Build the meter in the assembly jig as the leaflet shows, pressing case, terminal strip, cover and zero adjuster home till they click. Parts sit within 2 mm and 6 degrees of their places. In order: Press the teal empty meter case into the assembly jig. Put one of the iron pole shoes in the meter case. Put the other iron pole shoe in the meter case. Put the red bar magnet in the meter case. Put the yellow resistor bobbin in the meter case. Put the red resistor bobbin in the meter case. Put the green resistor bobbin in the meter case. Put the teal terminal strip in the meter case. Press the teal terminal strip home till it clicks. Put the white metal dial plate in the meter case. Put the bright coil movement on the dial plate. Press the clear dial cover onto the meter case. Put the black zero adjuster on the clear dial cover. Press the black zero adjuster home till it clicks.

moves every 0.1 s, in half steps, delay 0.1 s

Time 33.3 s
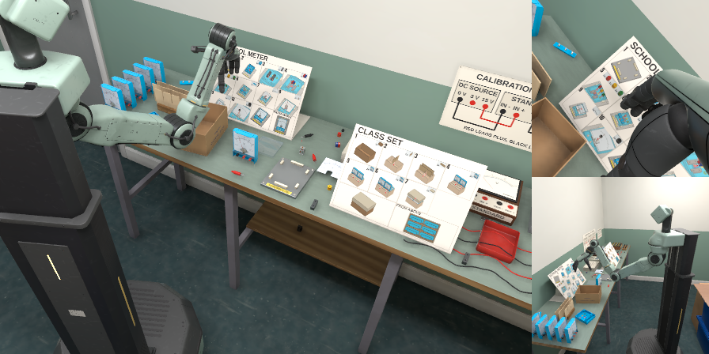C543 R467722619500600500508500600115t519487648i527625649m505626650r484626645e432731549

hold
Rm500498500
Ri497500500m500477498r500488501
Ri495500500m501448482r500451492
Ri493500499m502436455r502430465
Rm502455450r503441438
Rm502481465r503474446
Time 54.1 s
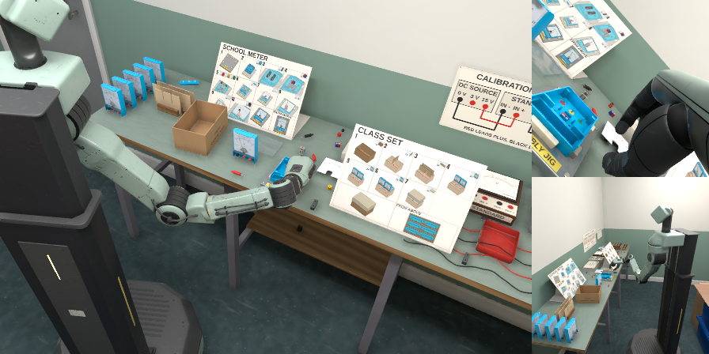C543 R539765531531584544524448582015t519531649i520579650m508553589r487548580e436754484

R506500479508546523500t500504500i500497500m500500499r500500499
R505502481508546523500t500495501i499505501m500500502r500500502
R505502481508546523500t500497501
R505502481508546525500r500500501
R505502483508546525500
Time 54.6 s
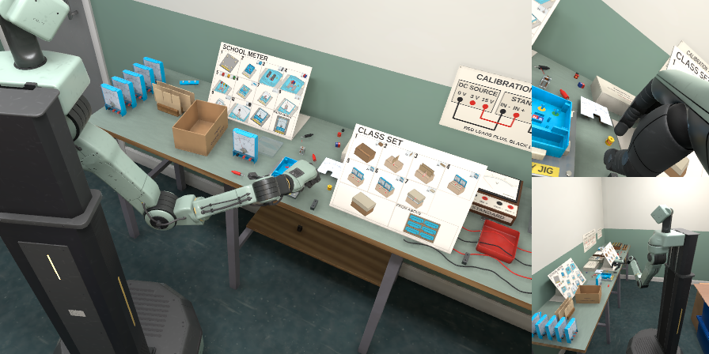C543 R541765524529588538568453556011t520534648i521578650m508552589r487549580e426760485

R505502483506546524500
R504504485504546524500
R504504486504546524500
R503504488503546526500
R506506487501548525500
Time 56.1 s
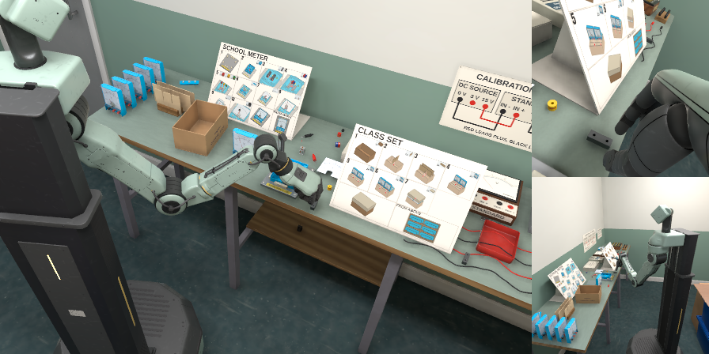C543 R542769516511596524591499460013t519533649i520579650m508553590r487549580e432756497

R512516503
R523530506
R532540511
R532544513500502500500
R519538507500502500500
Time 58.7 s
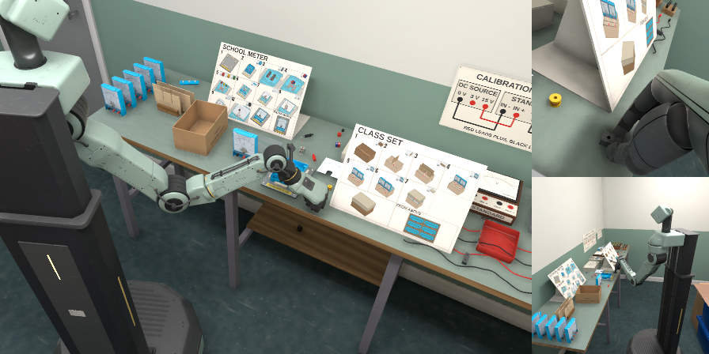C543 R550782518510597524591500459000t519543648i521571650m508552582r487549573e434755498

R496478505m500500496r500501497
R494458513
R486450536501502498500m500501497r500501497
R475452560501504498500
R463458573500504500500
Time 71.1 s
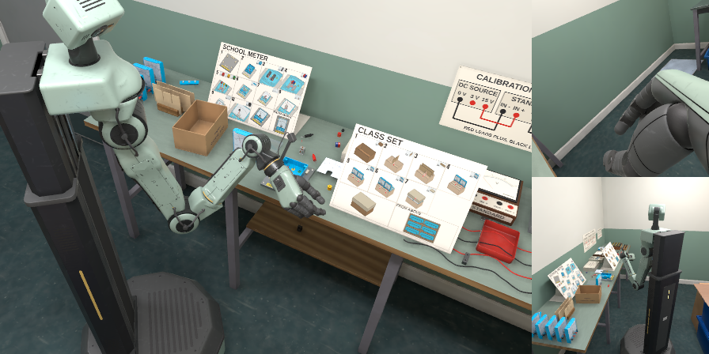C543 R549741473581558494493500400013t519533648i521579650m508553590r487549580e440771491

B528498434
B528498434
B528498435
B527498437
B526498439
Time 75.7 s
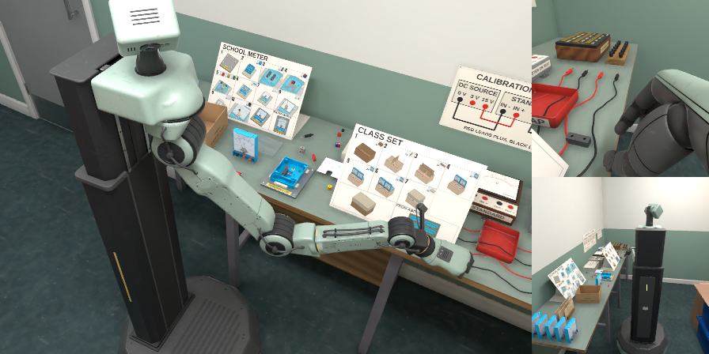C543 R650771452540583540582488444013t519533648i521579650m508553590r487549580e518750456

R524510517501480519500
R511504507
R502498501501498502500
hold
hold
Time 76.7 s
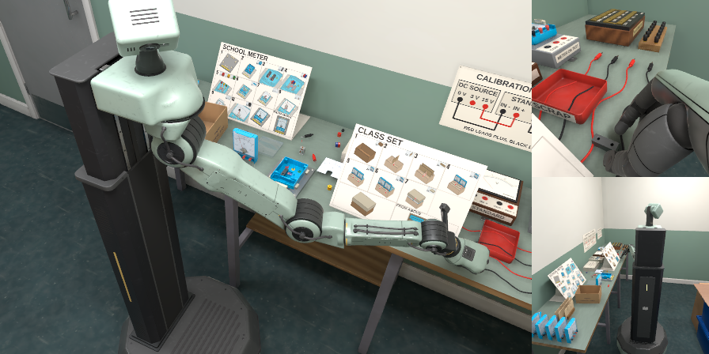C543 R662776460523583550590500457013t519533648i521579650m508553590r487549580e534732454

R514528508509500496500
R502526501
R500516500
R500504500
hold
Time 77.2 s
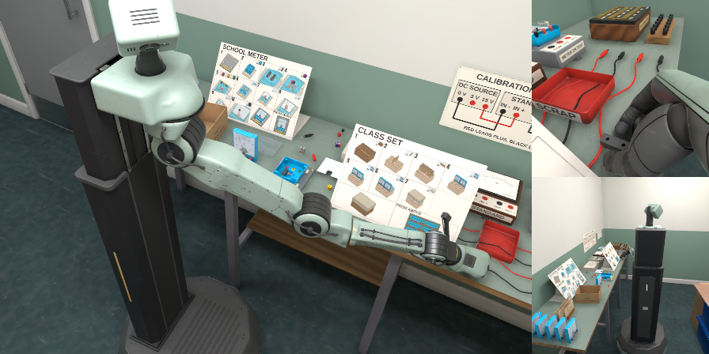C543 R666782462525579556591500458013t520533648i521579650m508553590r487549580e538725453

hold
Rt500502500i500498500
Rt500505500i500496500
hold
Rt500505500i500496500
Rt499504500i500496500
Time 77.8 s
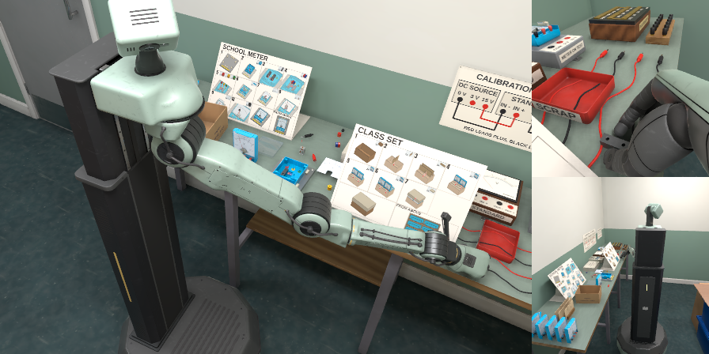C543 R666782462525579556591500458009t520536649i521575650m508553590r487549580e538725453

Rt499504500i500496500
Rt499505500i500496500
Rt499505500i500496500
Rt499501500i500499500
Rt500506498i501496498m500500499r500500499
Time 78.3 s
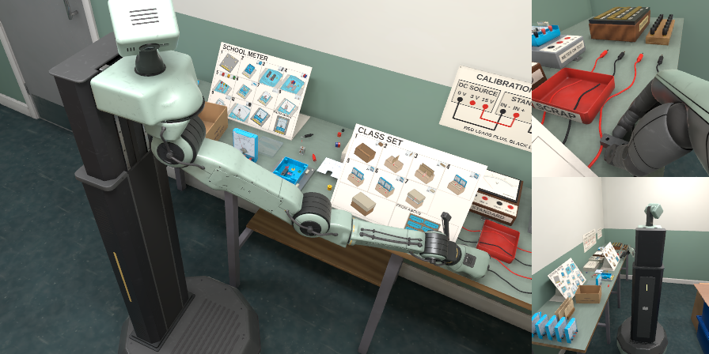C543 R666782462525579556591500458003t520540650i521571651m508553590r487549580e538725453

Rt500510497i501491497m500500496r500500496
Rt500514495i502488496
Rt500512496i502490497m500500496r500500496
Rt500510497m500500496r500500497
Rt500506498i501495498m500500496r500500497
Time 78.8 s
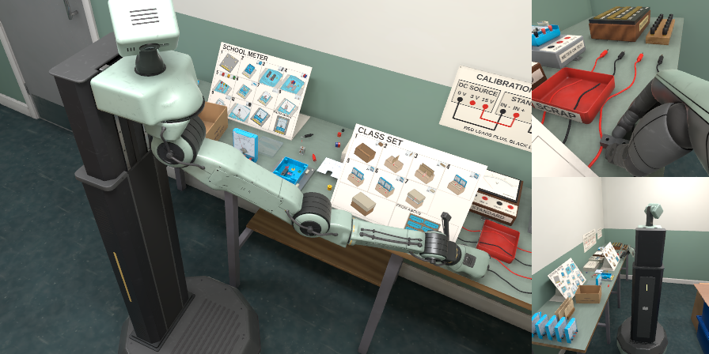C543 R666782463525579556591500458001t520542648i522570650m508553585r487549575e538725453

Rt500504499i500496499m500500496r500501497
Rm500500496r500501497
R500490500
R500466500r500501498
R498446501499500498500
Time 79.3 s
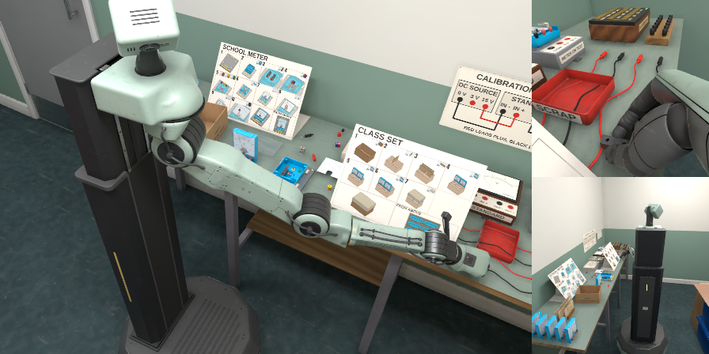C543 R666781462525579556591500458001t519541649i521570650m508553579r487550571e538726453

R493438504500502492500
R486442505501504488500t501507498i501494498
R484444506499504487500i501492498m500501498r500501499
R474452512500504485500t502509497i502491497
R462462517503504482500t502510497i502490497m500501498r500501499
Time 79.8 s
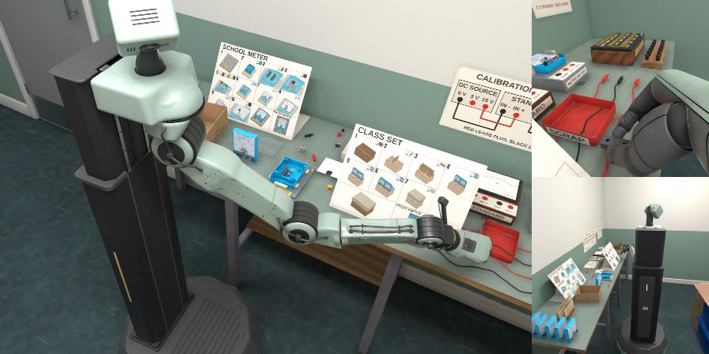C543 R663766463533577554589493455001t519541648i521570650m508553578r486551569e531736455

R455468519503504480500t502511497i502489496r500500499
R451468520503504480500t502512497m500500499
R439474525505504481500
R425478531508504479500
R413480536508504479500
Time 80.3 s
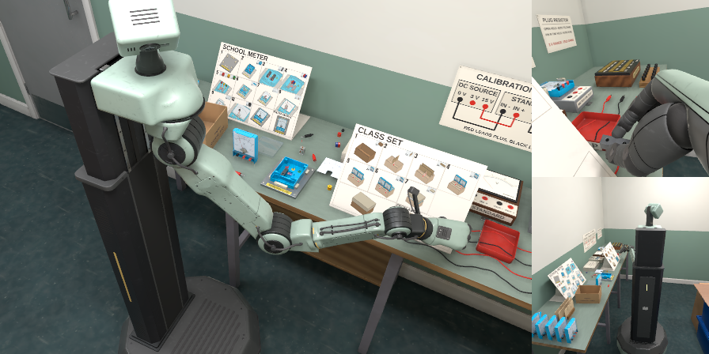C543 R649755469551567554583477450001t520542648i522570650m508554576r487551568e515753459

R406484541509502482500
R403492544511500484500
R402496546509500488500
R404500548508498492500
R406502549509498496500
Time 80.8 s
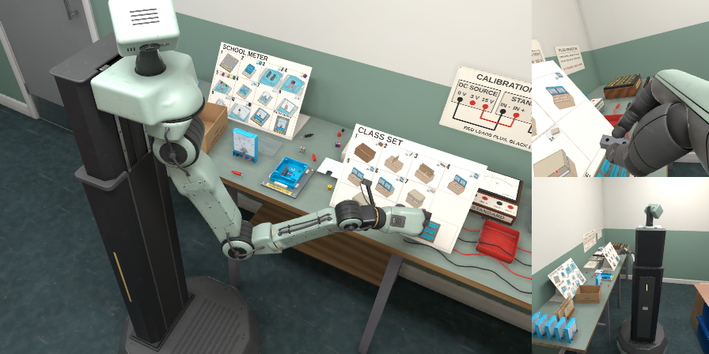C543 R622751480562554557578469445001t520542648i522570650m508554576r487551568e488769464

R405504551509496498500
R407506553506496502500
R409508554505496504500t503511497
R410508556505494505500
R413510559502494509500
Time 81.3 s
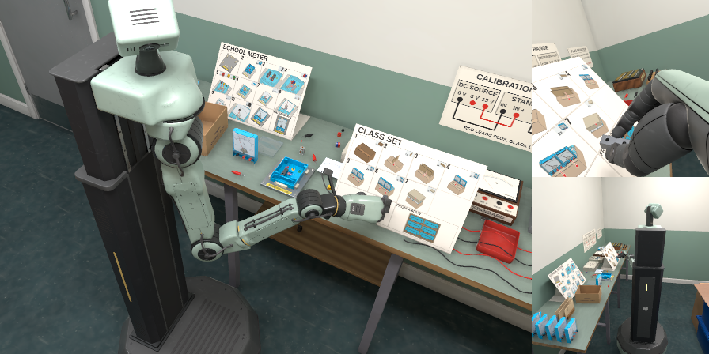C543 R596752494561551561579472445001t520542648i522570650m508554576r487551568e463775467

R415512562501494511500
R416514564501492513500
R417516567498492514500
R419516567498494514500
R421516570496494515500
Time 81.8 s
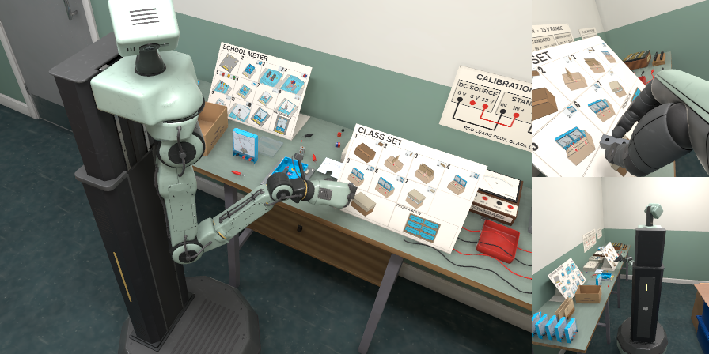C543 R572756512553557563583480448001t520542649i522570650m508554576r487551568e446775465

R422518572495492517500
R424520573495492517500
R426522573493494517500
R430524574491494516500
R431526577491494516500
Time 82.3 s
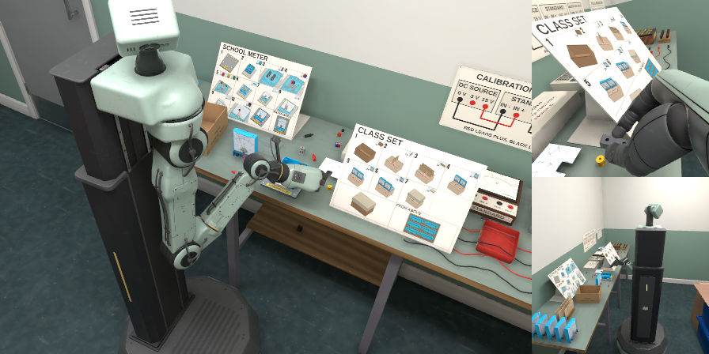C543 R550761531541567561587490452001t520542649i522570650m508554576r487551568e443775460

R429528576491494518500
R435532569491494518500
R449536559489494516500
R468540541492496512500
R487540517t503512496
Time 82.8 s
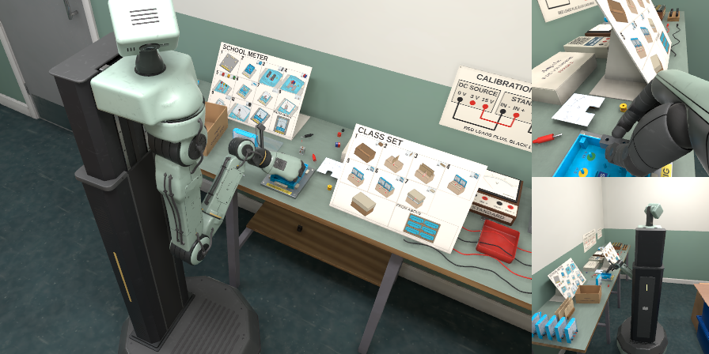C543 R533770548530577556589498455001t520542649i522570650m508554576r487551568e450775464

R497530503499498504500
Rt503510497i501491497
Rt503508498i501492497
R500500500500498500500t502504499i500495498
Rt501504499m500500501r500500501
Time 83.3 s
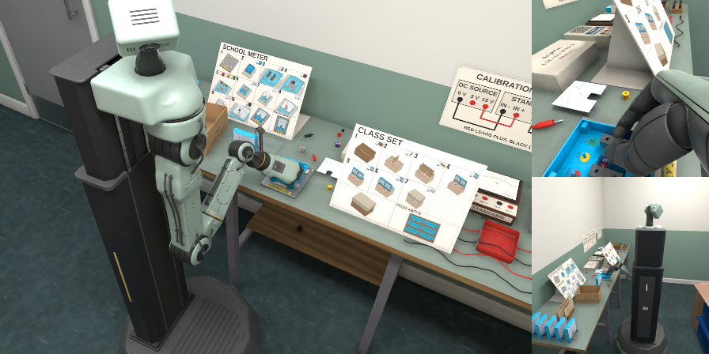C543 R532775549527578556590500456001t521542648i522570650m508554576r487551568e450775463

R500500500i500495499
R498502501499498498500m500499502
R496506505497492495500
R497506503499492498500
R500504500
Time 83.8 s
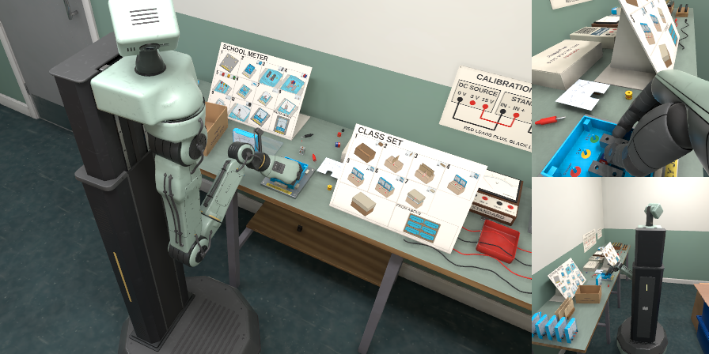C543 R531776550527578556592498460001t521541649i521571650m508553578r486551569e449775462

R500502500r500499501
R499502502
R498500501
R496500499
R499500498
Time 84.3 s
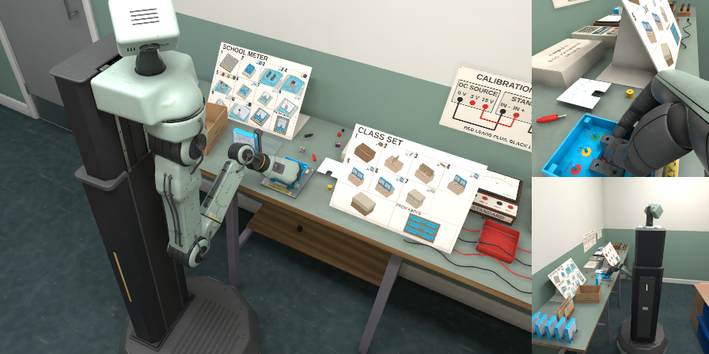C543 R531776550526578556592498460001t521541649i521571650m508553578r487550570e448775461

R501500498
R502502499
R502502501
hold
Rt500505499i501494498
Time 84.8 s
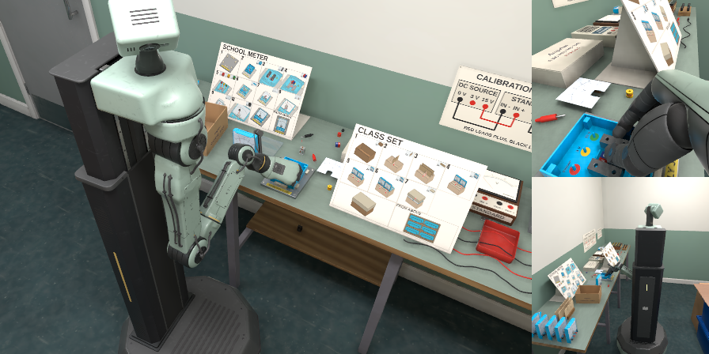C543 R531777550526578556592498460001t521541649i521571650m508553578r487550570e448775461

R498500499t500506498i501492497m500501499r500501499
Rt500508498i501491497
Rm500501498r500501498
Rt500505499i500495499m500500499r500500499
Rt500504499m500499500
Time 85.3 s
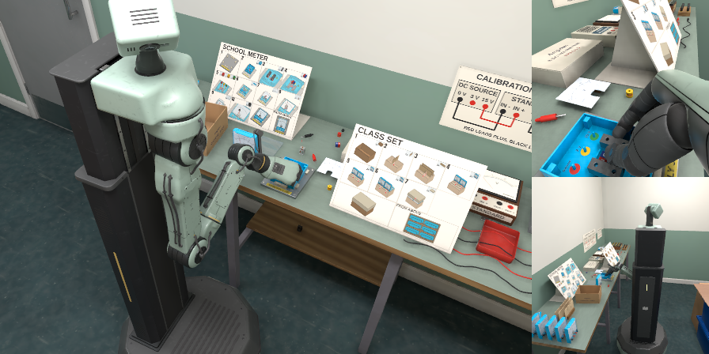C543 R531777550526578556592498460002t521541649i521570650m508554577r486552568e448775461

R500500500t500502499i500498499m500500501r500500501
R500502500t501500500i500500499
Rt500499500
R500500500i500501500
R500498500t500499500
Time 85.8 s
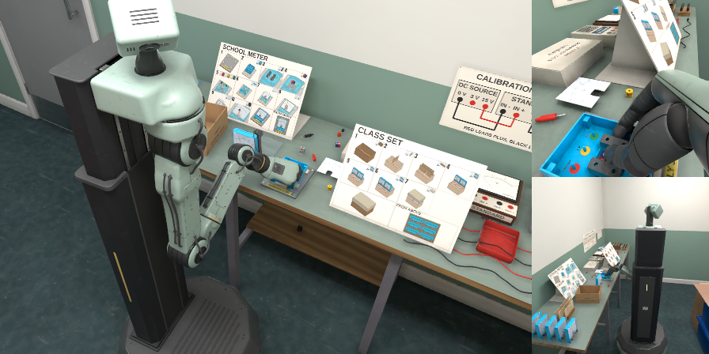C543 R531777550526578556592498460003t521540649i521571650m508554577r486551569e448775461

Rt500499500i500502500
R500496500t500498500m500499501r500499501
Ri499503500m500498504r500498505
R498484501t499499500m500499504r500497508
R494466500t499499500m500497506r500498508
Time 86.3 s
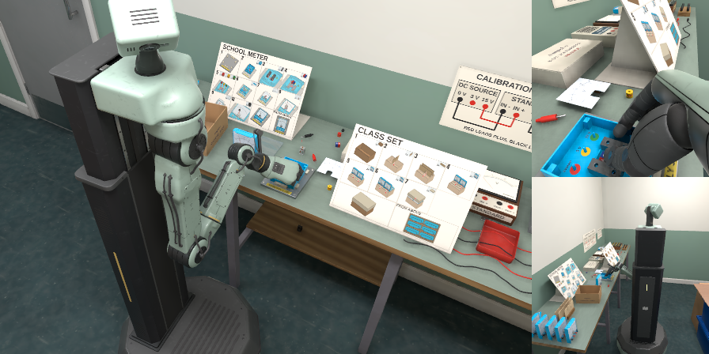C543 R531776550526578556592498460006t520538649i521574650m508552580r487550572e448775461

R484460500m499500507
R473466499r500500503
R476480498m500502504
R490492499
Rm500500502
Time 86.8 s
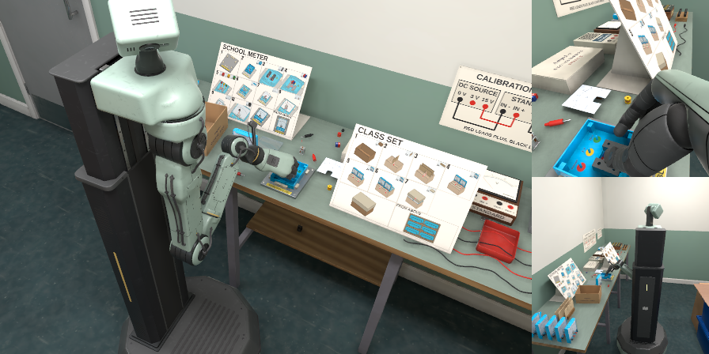C543 R526768549527578556592498460007t520537649i521575650m508552588r487548579e450775463

hold
Rt500499500i500501500
R503496503497494497500t500496500i500504500
R509488511492488492500
R526486528485480486500
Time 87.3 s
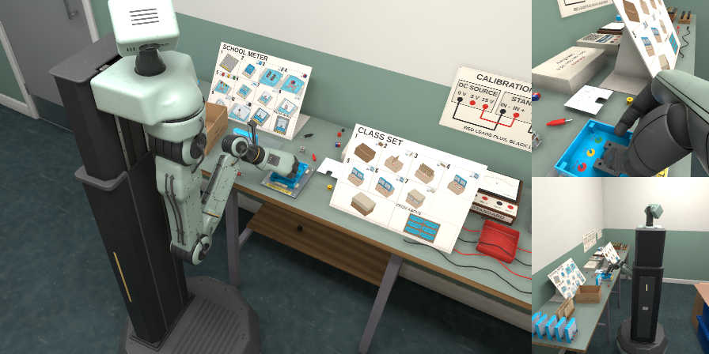C543 R527767550526579556593495463011t520535649i521577650m508552590r487548579e450775463

R547490548478470482500
R561492564474464481500
R570492571474462481500
R572492571475460479500
R570492571474458481500
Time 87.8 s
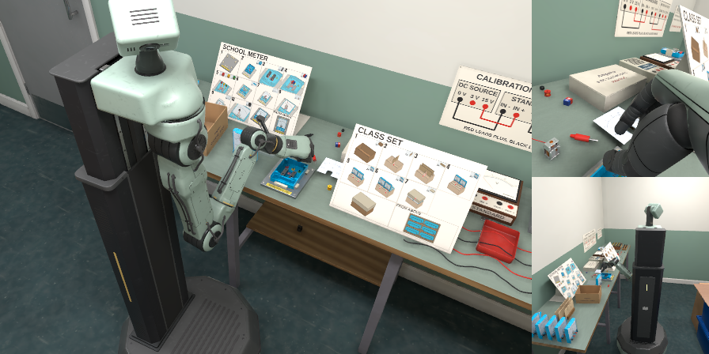C543 R542765565524586545597474497013t519533649i521579650m508552590r487548579e458775476

R566492568474458482500
R563494565476458483500
R560494562477458485500
R555494557477458487500
R552496554477456487500
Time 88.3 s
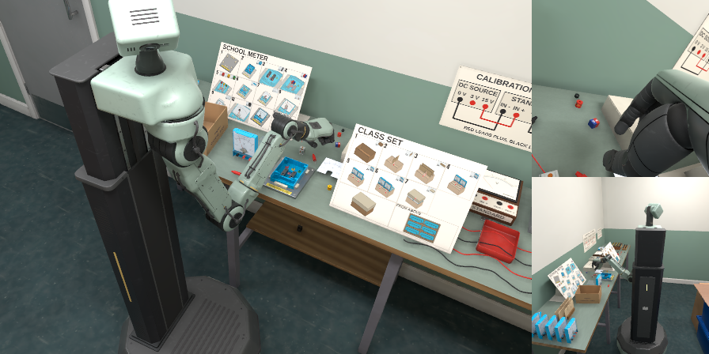C543 R559764583522592531584466543013t519533649i521579650m508552590r487548579e474769493

R548496551476456489500
R546496546475456493500
R540498542476454496500
R537500539476454498500
R534500536475454499500
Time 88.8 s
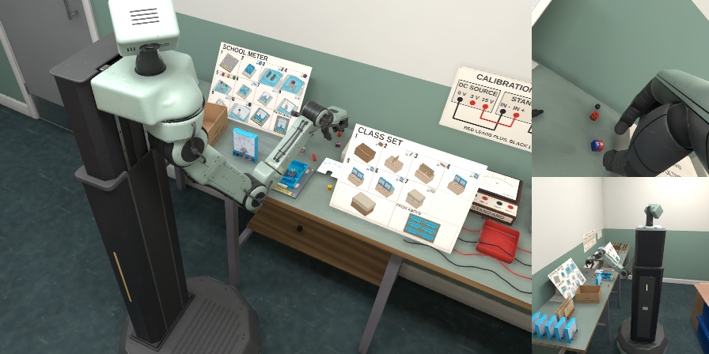C543 R572763596518597516554476581013t519533649i521579650m508552590r487548579e493758506

R531500531477456502500
R526502528476456504500
R517502521481460503500
R511502511484470504500
R505502504491482504500
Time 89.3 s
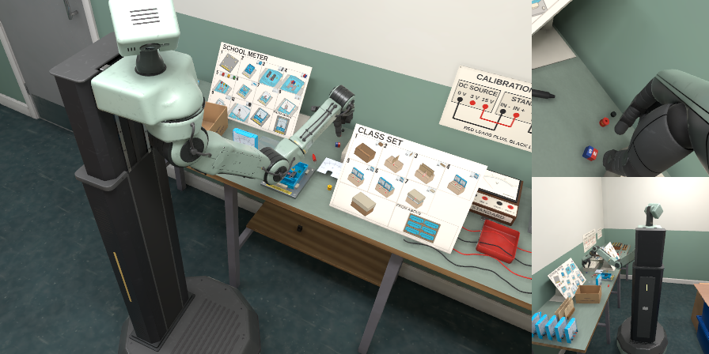C543 R579764602513599501517497598013t519533649i521579650m508552590r487548579e510740518

R501500502498492501500
hold
hold
R500522500
R502546501
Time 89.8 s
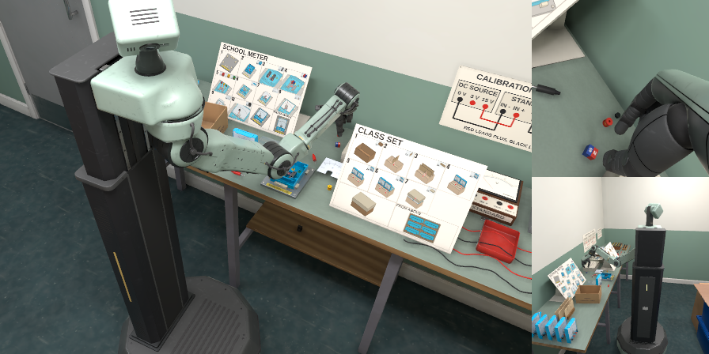C543 R579765603512599499512500599013t519533649i521579650m508552590r487548579e513735520

R502562501500502500500
R501564502
R501552502
R500536500
R501518498
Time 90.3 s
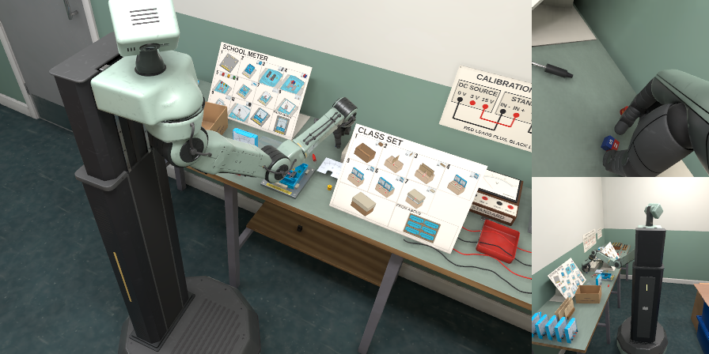C543 R580780603512599498512500599013t519533649i521579650m508552590r487548579e511738518

R499506498
Ri499500500
hold
Rt500503500
Rt500506500i500496500
hold
Rt500505500i500496500
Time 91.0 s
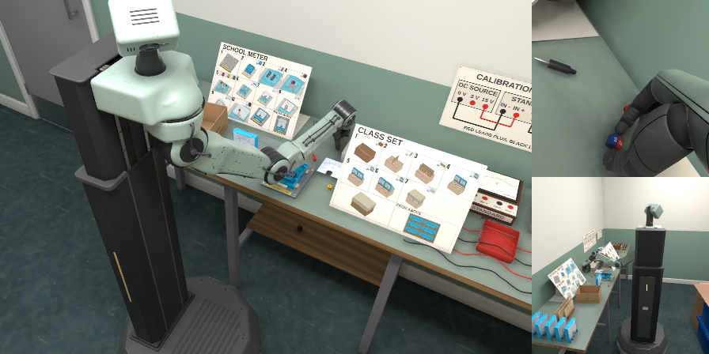C543 R580782603512599499512500599011t519535649i520578650m508552590r487548579e510739517

Rt500505500i500496500
Rt500505500i501496500
Rt500505500i501495500
Rt500502499i500498499
Rt501507498i501493498m500500498r500500499
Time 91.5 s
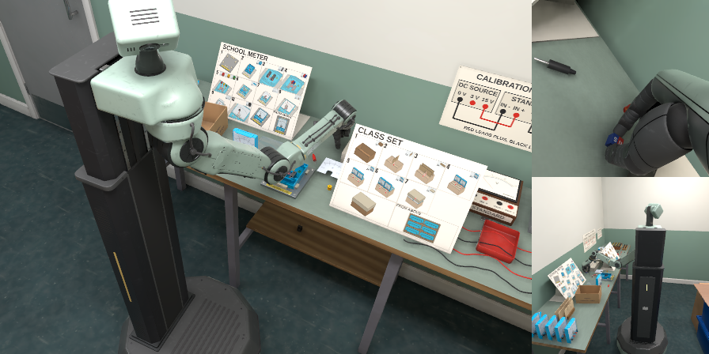C543 R580782603512599499513500599002t519541649i521574651m508552590r487548579e510739518

Rt501511496i501489496m500500496r500500496
Rt501513496i502488496
R500500500i502487496m500500496r500500496
Rm500500496r500500497
Rm500500496r500500497
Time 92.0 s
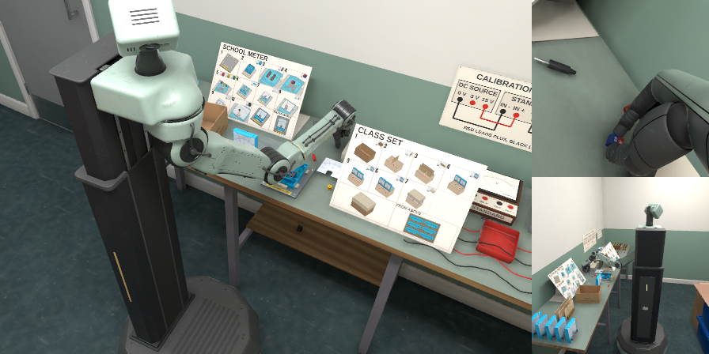C543 R580782603512599499513500599001t519543649i521572650m508552585r487548575e510739518

Rm500500496r500501497
R500496500
R499480498503498497500m500500496r500501497
R493462494508496494500
R481462485514492487500m500500497r500501497
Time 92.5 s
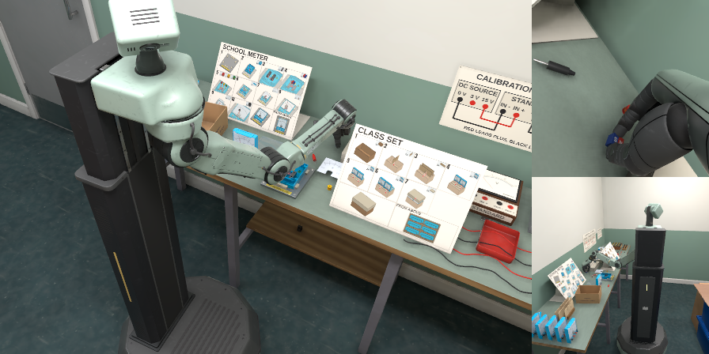C543 R580780603513599500512499599001t519542649i521572650m508553580r487549571e510740517

R469472477519488482500m500501498
R462476471522486481500
R458476464523484477500m500501499r500501499
R451476458521484475500
R450476449522484473500
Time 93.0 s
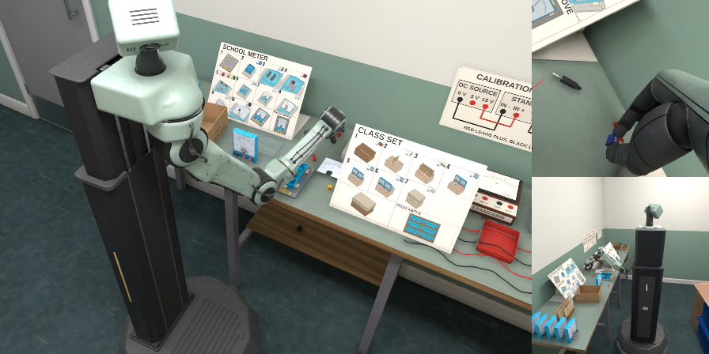C543 R572771597529594520499480598001t519542649i521572650m508554576r486551568e499755505

R451474437525484468500
R454476425527482464500
R467478416525482461500
R479482418525484463500
R489494435520488466500
